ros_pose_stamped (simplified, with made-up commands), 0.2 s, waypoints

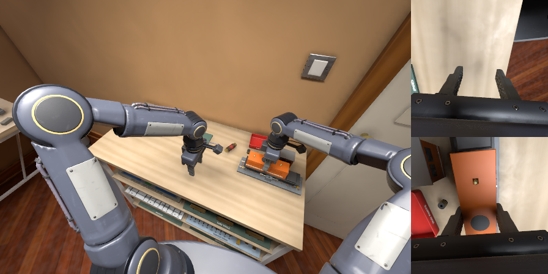R 526 -133 82, 0 0 -100, -98 18 0, 52. L 410 151 117, 0 0 -100, -98 19 0, 57. Base. Camera 51 20 683, 67 17 -72, 25 -97 0
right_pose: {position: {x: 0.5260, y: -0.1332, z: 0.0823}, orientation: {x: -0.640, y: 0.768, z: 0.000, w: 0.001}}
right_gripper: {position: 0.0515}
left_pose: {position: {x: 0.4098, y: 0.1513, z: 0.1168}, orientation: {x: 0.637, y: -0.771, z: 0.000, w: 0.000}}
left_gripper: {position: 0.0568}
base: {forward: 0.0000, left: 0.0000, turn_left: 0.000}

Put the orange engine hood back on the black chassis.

right_pose: {position: {x: 0.5259, y: -0.1334, z: 0.0816}, orientation: {x: -0.640, y: 0.768, z: -0.001, w: 0.001}}
right_gripper: {position: 0.0665}
left_pose: {position: {x: 0.4099, y: 0.1512, z: 0.1168}, orientation: {x: 0.637, y: -0.771, z: 0.000, w: 0.000}}
base: {forward: -0.0001, left: 0.0000, turn_left: 0.000}
